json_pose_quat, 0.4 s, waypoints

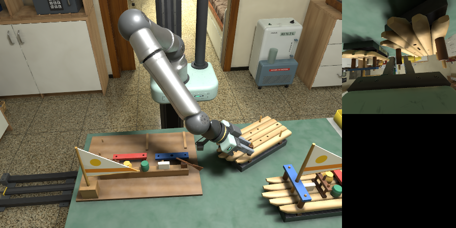R 539 222 99, 0 81 -58, -100 0 0, 26. Camera 1148 -72 780, -77 4 -64, 7 100 -3
{"arm": {"position": [0.539, 0.222, 0.099], "rotation": [0.324, -0.628, 0.630, 0.321], "gripper": 0.026}}

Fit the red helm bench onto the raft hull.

{"arm": {"position": [0.540, 0.222, 0.111], "rotation": [0.324, -0.629, 0.630, 0.320]}}
